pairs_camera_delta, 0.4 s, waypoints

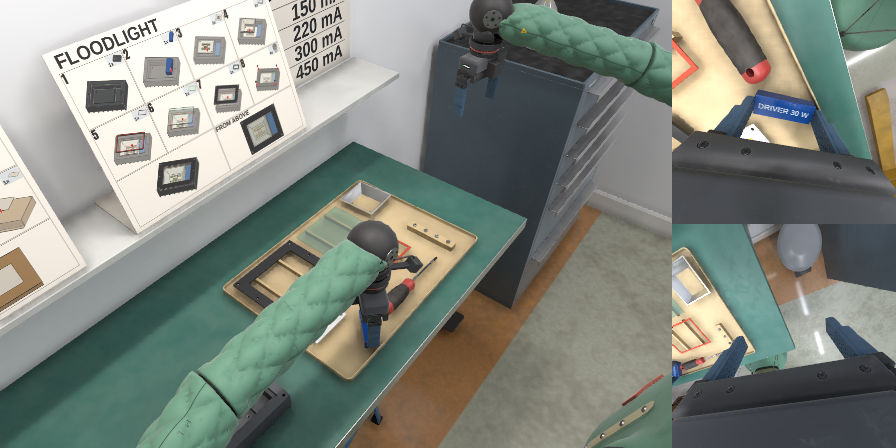R 326 -287 1230, 2 74 68, 75 -46 48, 110. L 64 191 1018, 2 74 67, 13 67 -73, 79. Camera 863, -2 -74 -68

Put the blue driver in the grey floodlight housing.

R: position x=+0 y=+0 z=+0 rotation rx=+0.1 ry=+0.0 rz=+0.0 | L: position x=+0 y=-17 z=-17 rotation rx=+0.2 ry=+0.0 rz=+0.0 grip=-4
